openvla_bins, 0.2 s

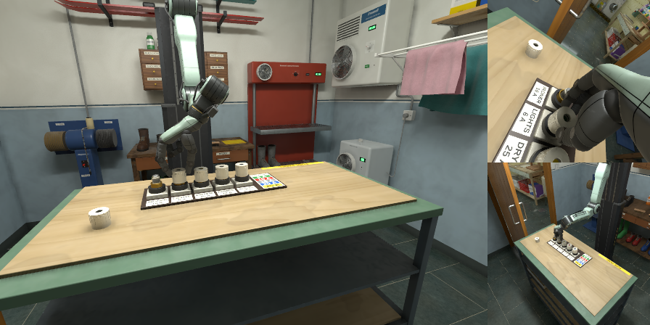R -201 20 705, 2 97 26, -98 6 -16, 33, tips 18 29 149, 31 82 150, 8 81 150, -13 52 67. Base. Camera 300, -2 -96 -27

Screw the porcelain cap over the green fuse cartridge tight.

128 128 128 128 153 136 41 128 128 128 128 128 128 128 128 128 128 128 128 128 128 128
